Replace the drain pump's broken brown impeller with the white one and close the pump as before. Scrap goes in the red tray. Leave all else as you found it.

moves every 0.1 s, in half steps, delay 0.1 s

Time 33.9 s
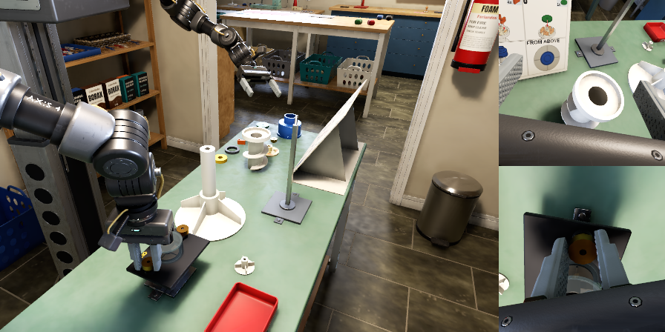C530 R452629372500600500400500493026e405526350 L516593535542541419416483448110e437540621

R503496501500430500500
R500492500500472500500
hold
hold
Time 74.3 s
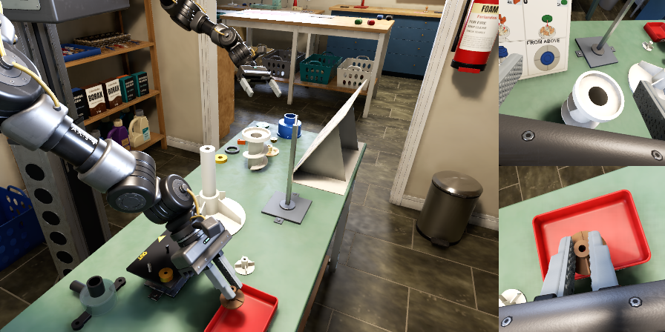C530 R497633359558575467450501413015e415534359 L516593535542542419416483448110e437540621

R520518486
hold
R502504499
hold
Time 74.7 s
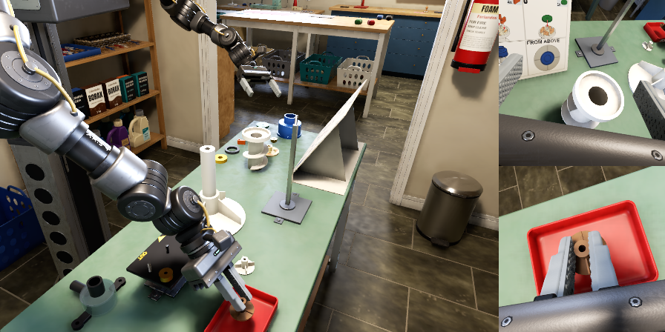C530 R500636356558574467450501414015e418537363 L516593535542541419416483448110e437540621

hold
hold
R500516500
R500532500
R501542502
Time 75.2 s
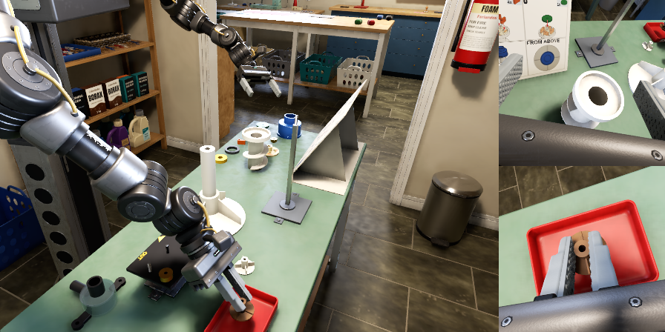C530 R500637356558574467450501414015e419538364 L516593535542541419416483448110e437540621

R502536499
R500528500
R498520501
R498510501
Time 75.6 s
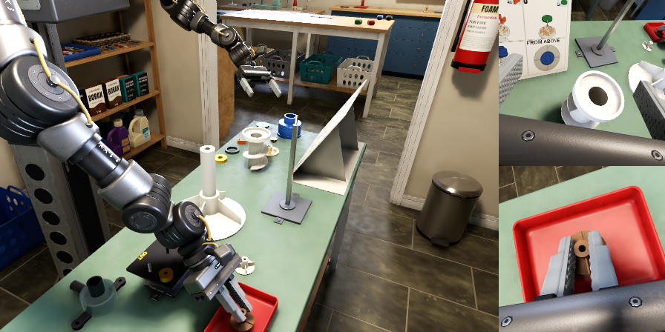C530 R501645356558574467450501413015e420543370 L516593535542541419416483448110e437540621

hold
hold
R500502500500500500518
hold
hold
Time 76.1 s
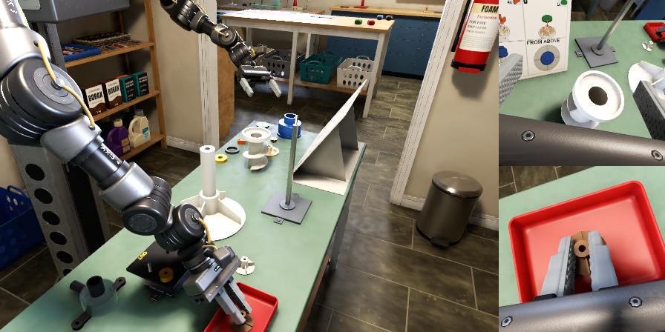C530 R500646356558574467450500414015e421544372 L516593535542541419416483448110e437540621

hold
R500500500
hold
R500498500
R501484502501498502500
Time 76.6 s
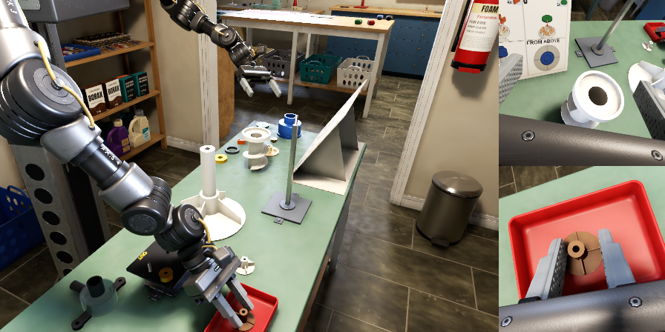C530 R500646356558574467450501414033e421544372 L516593535542541419416483448110e437540621

R501470509502496503500
R502462534503488510500
R501464564505480516500e512458470
R507468589507476519500
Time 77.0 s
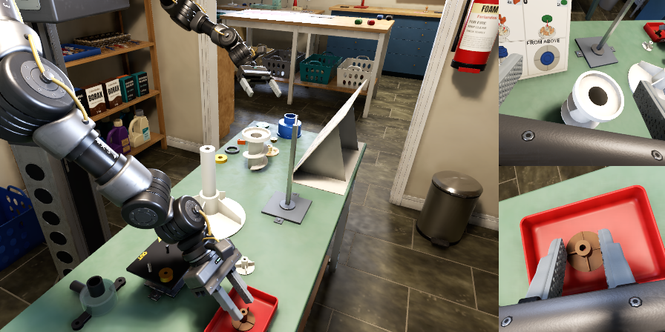C530 R500642359557577470453500412033e420540367 L516593535542541419416483448110e437540621

R506480604506474522500
R505492606507472524500
R505500602508472521500
R503508584507478519500
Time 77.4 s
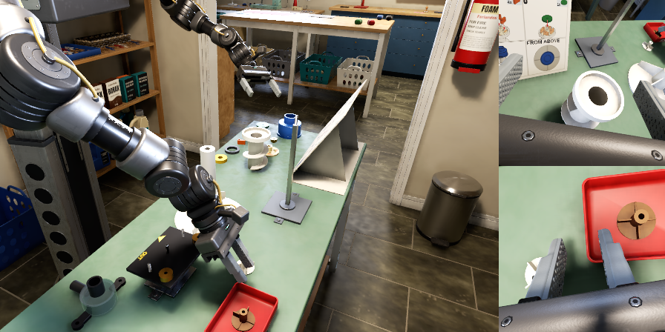C530 R501637379549585483470498405033e426534366 L516593535542541419416483448110e437540621

R500516567506482515500
R500518542504488511500
R498520524502492508500
R502512511
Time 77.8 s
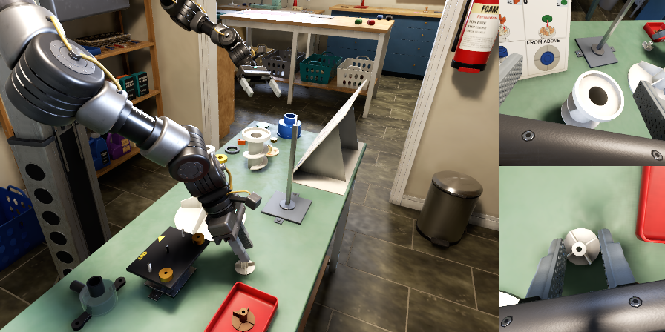C530 R502640393542591493483500401033e431535372 L516593535542541419416483448110e437540621

hold
hold
hold
R499510498
R502518499
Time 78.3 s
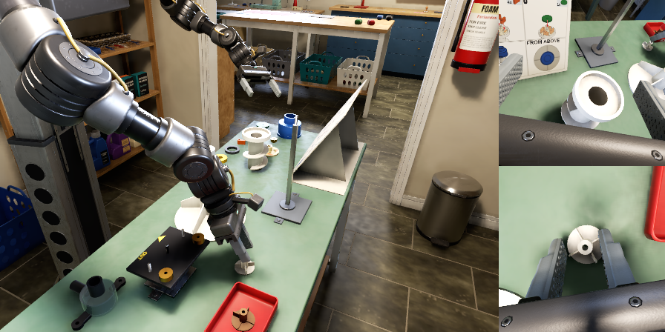C530 R502641394540591494484500401033e433536373 L516593535542541419416483448110e437540621

R500526500500498500500
R500524500
R500522500500500500500
R503514501
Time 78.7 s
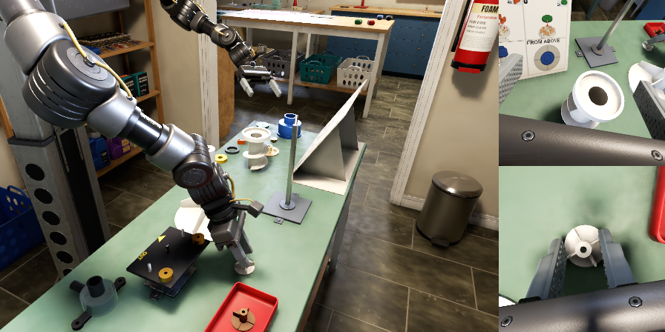C530 R502646394540591494485500401033e433539376 L516593535542541419416483448110e437540621

R500508500
hold
hold
R499500498500500500474
hold
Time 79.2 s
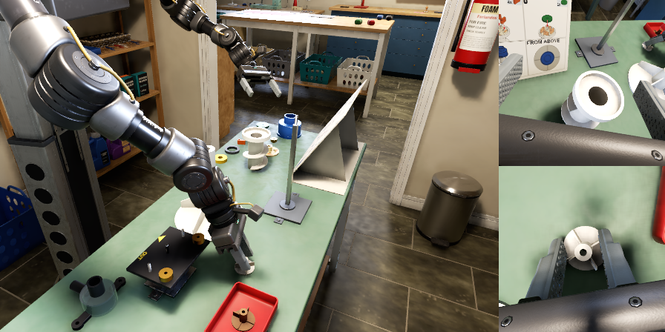C530 R502648394540591494485500401033e433540378 L516593535542541419416483448110e437540621

hold
hold
hold
hold
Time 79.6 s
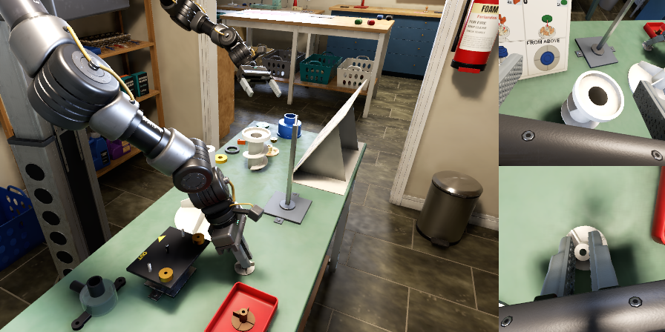C530 R502648394540591494485500401014e433540378 L516593535542541419416483448110e437540621

hold
hold
R498476501500502500500
R496450500500504500500
R486420497500506500500
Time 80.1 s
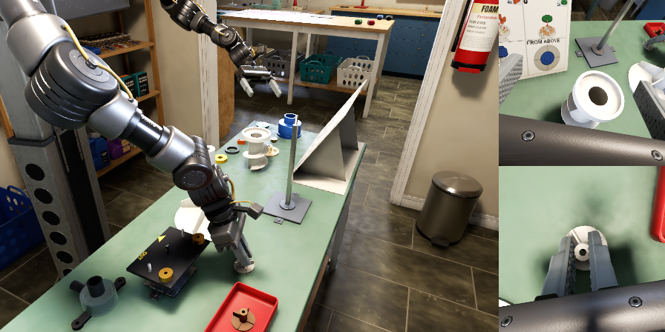C530 R502645394540591493484500401014e433539377 L516593535542541419416483448110e437540621

R471404494500510500500
R449402489500512500500
R428412485500512500500
R409434480500512500500e444456433
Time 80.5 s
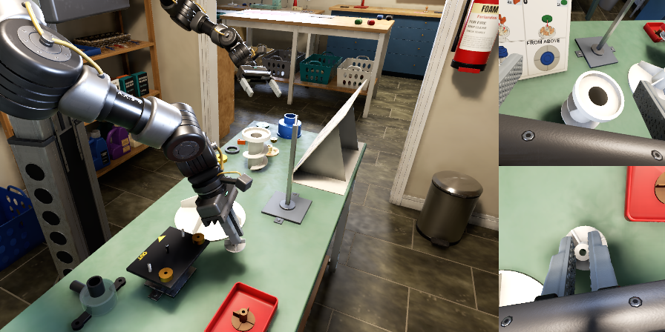C530 R494626392540591490477500403014e428530364 L516593535542541419416483448110e437540621

R396454478501512502500
R389474478501512502500
R393490480501510502500
R405504482500510500500
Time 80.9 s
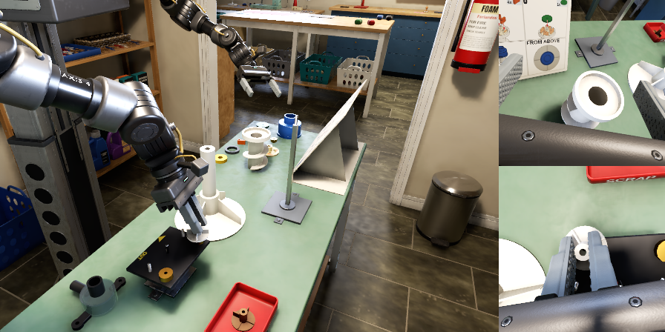C530 R473618388539591487469500405014e415522351 L516593535542541419416483448110e437540621

R425514484500508500500
R453518491500506500500
R476518495
R493512500
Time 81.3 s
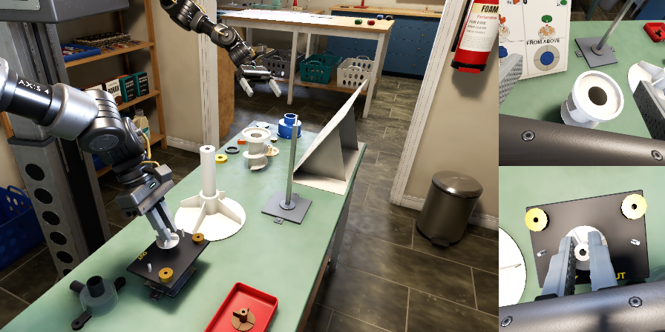C530 R460620385538591485464500407014e404521347 L516593535542541419416483448110e437540621

hold
hold
R500500500
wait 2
R501502502
R501506502
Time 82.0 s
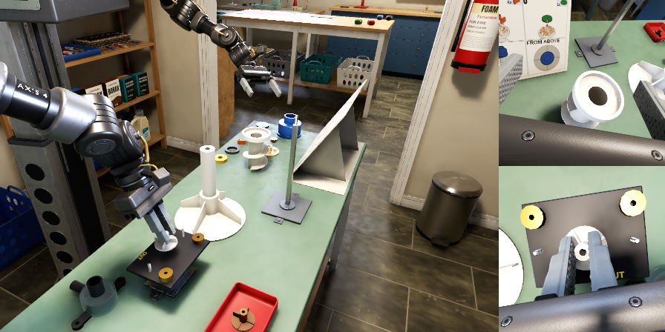C530 R460621385538591485464500407014e404522347 L516593535542541419416483448110e437540621

R501510502
R500512500
R500514500
R499514498
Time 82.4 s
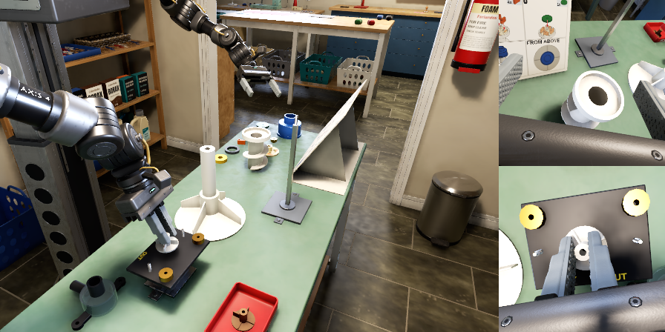C530 R460623385538591485464500407014e404523347 L516593535542541419416483448110e437540621

R500520500
R500520500
hold
hold
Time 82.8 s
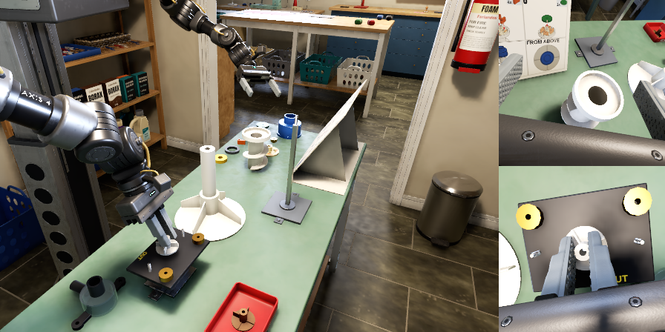C530 R460625385539591485464500407014e404524348 L516593535542541419416483448110e437540621

R499520498
R499526498
R500530500
R500534500
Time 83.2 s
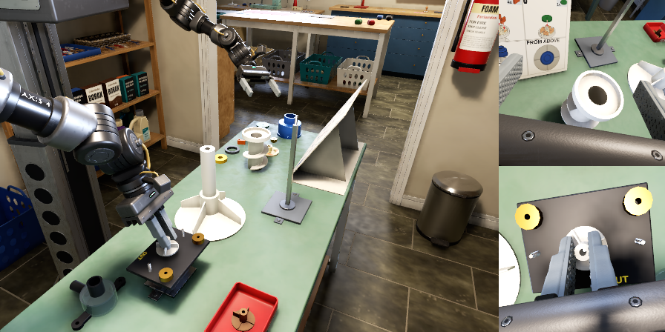C530 R460625385539591485464500407014e404524348 L516593535542541419416483448110e437540621

R500536500
R500534500
R500528500
hold
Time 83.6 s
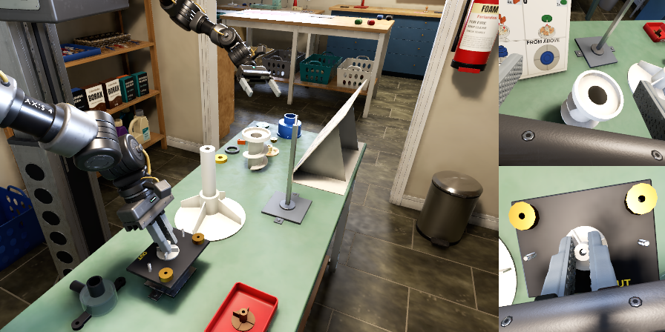C530 R460628385539591485464500407014e404526349 L516593535542541419416483448110e437540621

R500516500
R500510500
R500502500
R500496500
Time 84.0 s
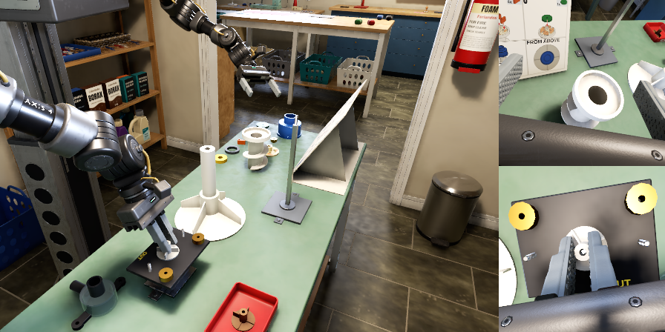C530 R460628385539591485464500407014e404526349 L516593535542541419416483448110e437540621

R500494500
hold
hold
R500494500500500500519
hold
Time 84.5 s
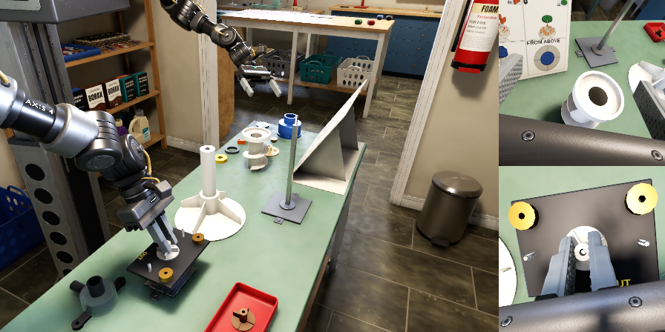C530 R460628385538591485464500407014e404526349 L516593535542541419416483448110e437540621

hold
hold
hold
hold
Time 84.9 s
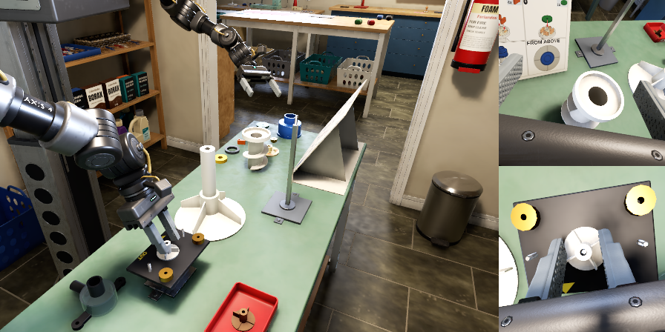C530 R460627385539591485464500407033e404526349 L516593535542541419416483448110e437540621

R497492499
R495476499
R479468489497502495506
R451470473496506489500
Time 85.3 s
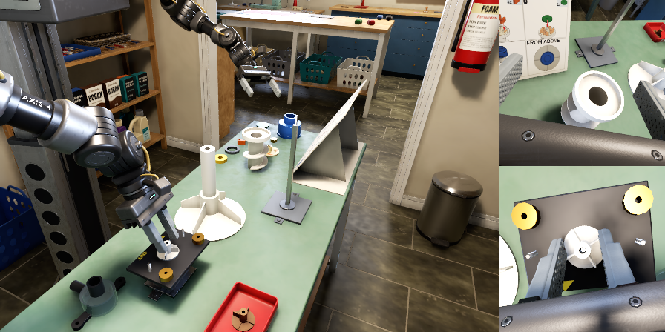C530 R460626385538591485464500407033e403524348 L516593535542541419416483448110e437540621

R423484460495508487511
R407498453494508485500
R403514451493508484506
R405524450491508482500e443516502
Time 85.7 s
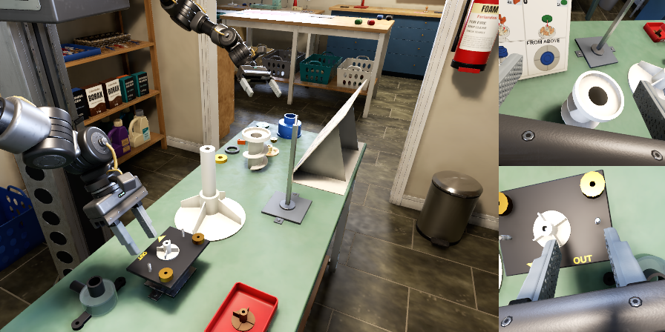C530 R446622378545587480460500408044e390520343 L516593535542541419416483448110e437540621

R419532453491508482500
R437538465494506485500
R458542476494506490500
R478536487495504491500
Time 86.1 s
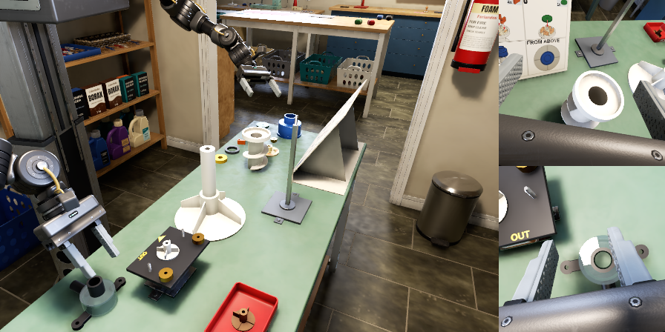C530 R429628369553581473455500411050e381524344 L516593535542541419416483448110e437540621

R492526495497502495503
hold
hold
hold
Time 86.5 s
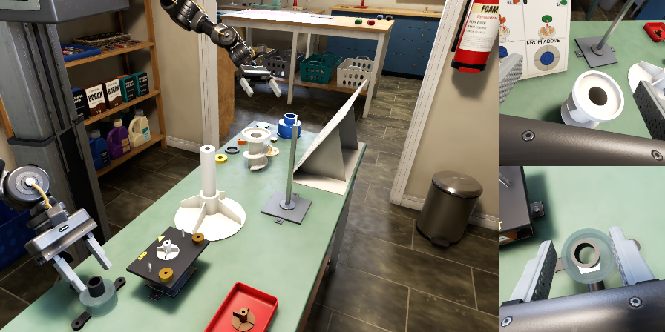C530 R427633367556578471454500411053e380530347 L516593535542541419416483448110e437540621

R498500501
hold
hold
hold
R502512499500502500500
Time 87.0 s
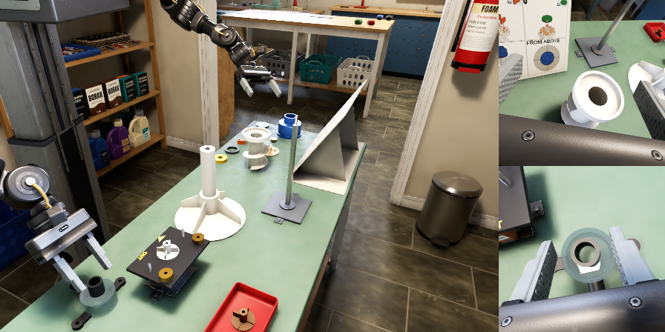C530 R426633367556578471453500411053e380530347 L516593535542541419416483448110e437540621

R502524499
R500532500
R500532500
R500526500
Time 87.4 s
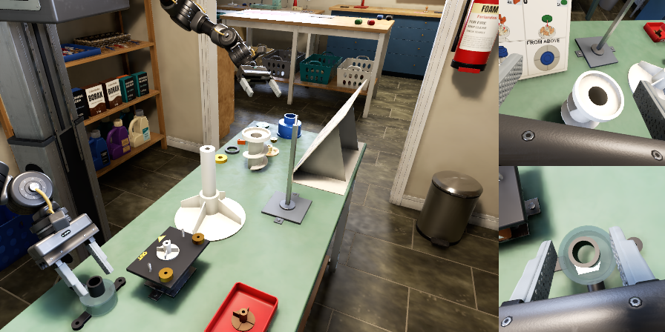C530 R427637367555578470453500412053e380533349 L516593535542541419416483448110e437540621

R499518498
R500510500
hold
hold
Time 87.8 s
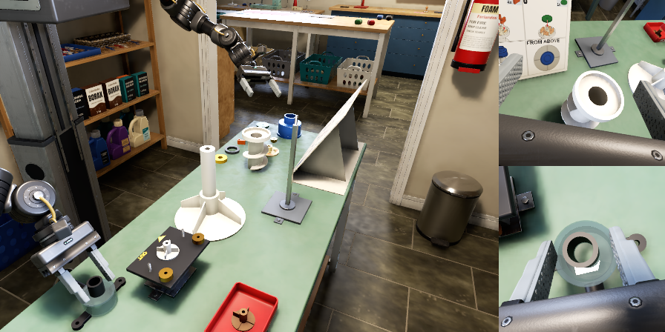C530 R427642367555578470453500412053e381535351 L516593535542541419416483448110e437540621

R500498500500502500472
hold
hold
hold
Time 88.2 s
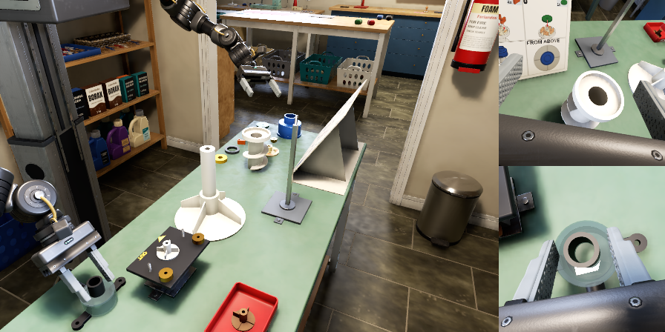C530 R427641367555578470452500412042e381535351 L516593535542541419416483448110e437540621

hold
hold
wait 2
R500484500
R500464500
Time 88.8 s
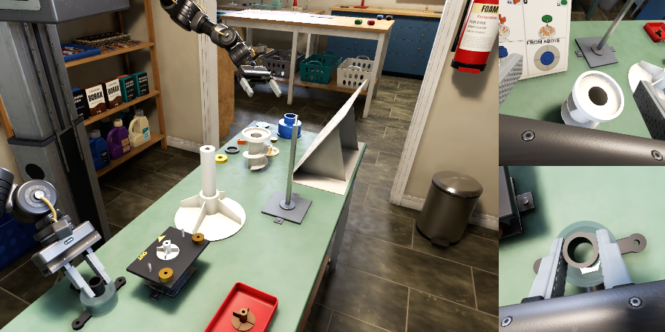C530 R427641367555578470452500412029e381535351 L516593535542541419416483448110e437540621

R503436501
R507416503
R517404509
R527404514e499450475
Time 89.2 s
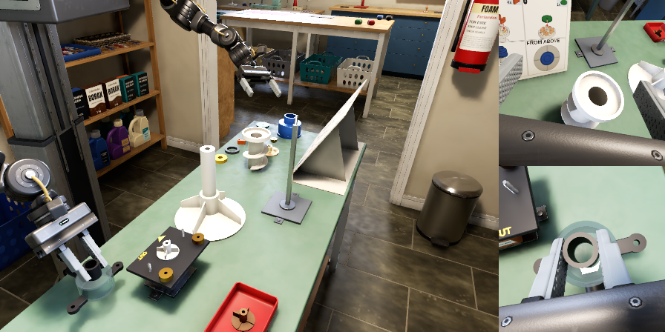C530 R427627368555578470452500412029e379528346 L516593535542541419416483448110e437540621

R544412523e510462482
R561426531e520478490
R577450540e535498500
R587474544
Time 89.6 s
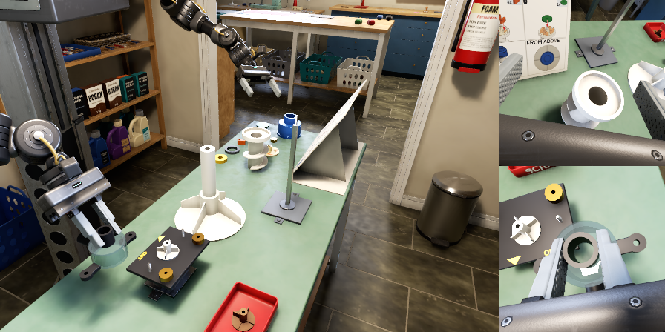C530 R437610373555578470452500412029e380520342 L516593535542541419416483448110e437540621

R587496544
R580510541
R564518534
R549520527
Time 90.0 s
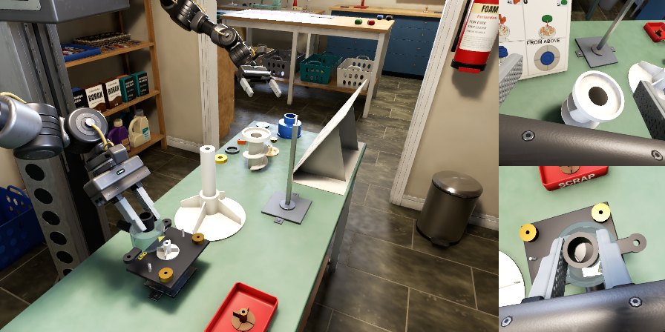C530 R454610382555578469452500412029e390524345 L516593535542541419416483448110e437540621

R529520518
R513518511
hold
hold
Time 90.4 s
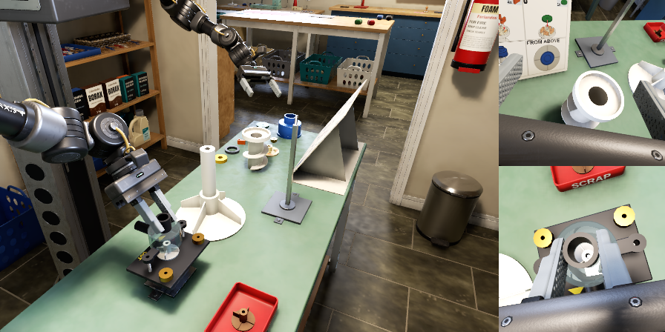C530 R460614385555578470452500412029e396528348 L516593535542541419416483448110e437540621

R500500500
hold
hold
R500504500
R500508500
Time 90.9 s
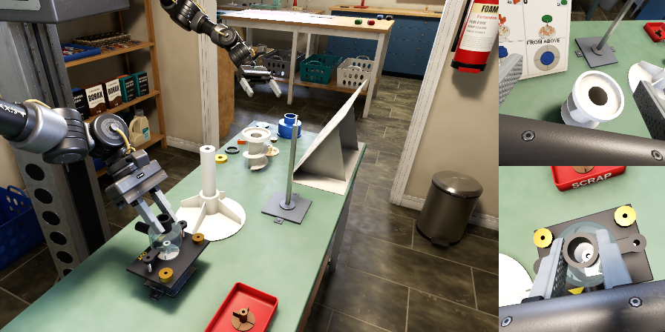C530 R460614385555578470452500412029e396528348 L516593535542541419416483448110e437540621

R498512501
R498514501
R500516500
R500516500
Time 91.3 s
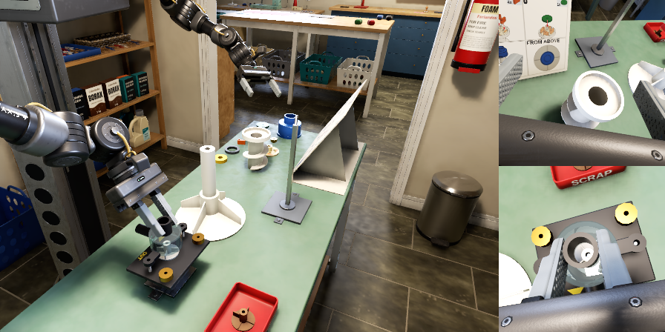C530 R460617385555578470452500412029e396530349 L516593535542541419416483448110e437540621

R500510500
R500504500
hold
hold
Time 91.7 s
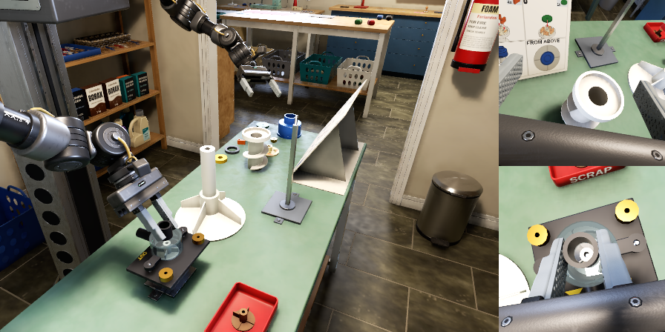C530 R460619385555578470452500412029e396531350 L516593535542541419416483448110e437540621

hold
R500506500
R500514500
R500516500
R500514500
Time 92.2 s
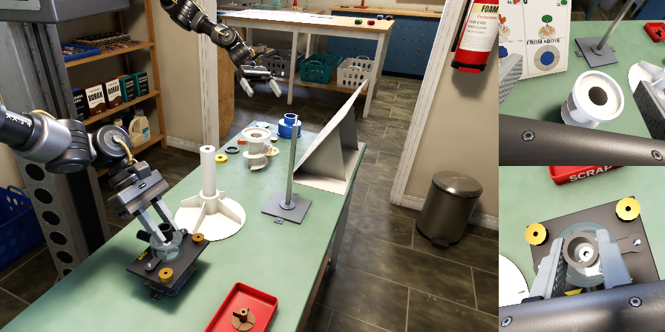C530 R460621385555578470452500412029e397532350 L516593535542541419416483448110e437540621

hold
R498502501
hold
hold
R500502500500500500523
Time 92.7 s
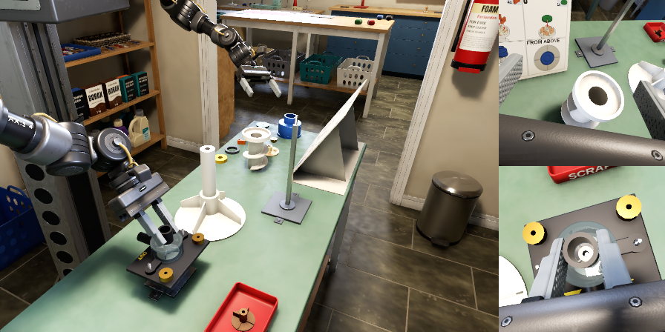C530 R460622385555578470452500412029e397533351 L516593535542541419416483448110e437540621

hold
hold
hold
R500490500501502502500
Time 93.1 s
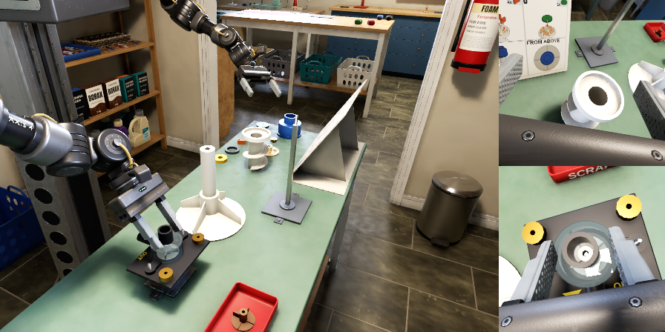C530 R460622385555578470452500412052e397533351 L516593535542541419416483448110e437540621

R498474501502504503500
R499464503506506506496
R499464503510510508500
R499466503511510510500
